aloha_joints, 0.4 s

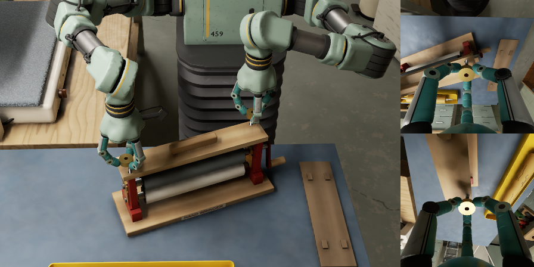R joints 117 33 -115 72 -100 107 -166, 585 -266 221, -1 0 -100, 96 -26 -1, 25, tips 0 -20 147, 18 11 146, -18 10 146. L joints 96 18 -73 105 -130 136 162, 429 33 221, 0 0 -100, -53 85 0, 25, tips 0 19 146, 19 -11 146, -18 -11 146. Torso joints 400. Base. Camera 1491 -125 1148, -73 2 -68, 2 100 1
[1.682, 0.306, -1.266, 1.838, -2.265, 2.366, 2.819, 0.18, 0.000, 0.019, 0.146, 0.019, -0.011, 0.146, -0.018, -0.011, 0.146, 2.036, 0.580, -2.009, 1.248, -1.747, 1.874, -2.897, 0.18, 0.000, -0.020, 0.147, 0.018, 0.011, 0.146, -0.018, 0.010, 0.146, 0.400, 0.000, 0.000, 0.000]

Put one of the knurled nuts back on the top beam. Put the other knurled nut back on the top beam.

[1.656, 0.310, -1.260, 1.866, -2.269, 2.361, 2.844, 0.07, 0.000, 0.008, 0.142, 0.004, -0.002, 0.139, -0.005, -0.003, 0.139, 2.018, 0.573, -2.003, 1.258, -1.746, 1.862, -2.875, 0.07, 0.000, -0.010, 0.142, 0.006, 0.004, 0.140, -0.006, 0.002, 0.139, 0.400, 0.000, 0.000, 0.000]
